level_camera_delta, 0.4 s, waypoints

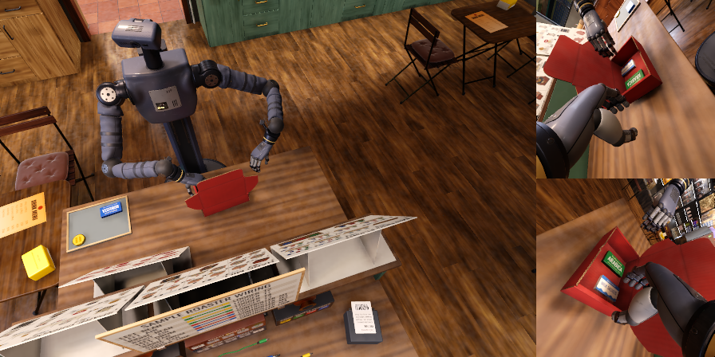R -336 1266 794, 13 96 -27, 94 -3 34, 62, tips 15 8 125, 21 85 126, 4 85 125, -13 85 122, -28 87 109. L -50 1246 935, 11 97 -19, 84 1 53, 45, tips 15 -17 124, 21 -77 125, 4 -76 125, -12 -77 122, -28 -80 109. Base. Camera 1382, -1 82 57, 100 1 0

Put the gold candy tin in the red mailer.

R354493481502516500501t500500500i500500500m500500500r500500500l500500500 L499499500500500500501t500501501i500500501m500500500r500500500l500501500 B500500500
